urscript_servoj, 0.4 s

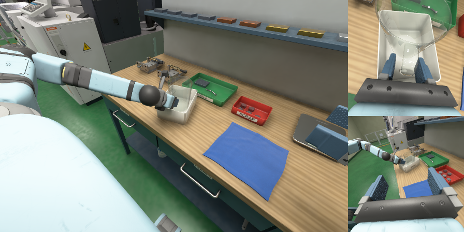R joints 27 13 -20 129 -109 64 -16, 473 -44 1180, 25 97 -7, 97 -25 -3, 94. L joints 75 80 -99 130 -161 59 85, 519 421 975, 76 13 -63, 16 -99 0, 46. Torso joints 311. Camera 129 55 1386, 54 48 -69, 66 -75 0
servoj([0.4765, 0.2300, -0.3548, 2.2555, -1.8991, 1.1238, -0.2829]) # right
rq_move(0) # right
servoj([1.3172, 1.3879, -1.7265, 2.2698, -2.8056, 1.0291, 1.4880]) # left
rq_move(131) # left
set_torso([0.311])

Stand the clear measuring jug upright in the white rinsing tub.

servoj([1.3520, 1.4356, -1.6843, 2.3433, -2.7298, 1.0737, 1.4370]) # left
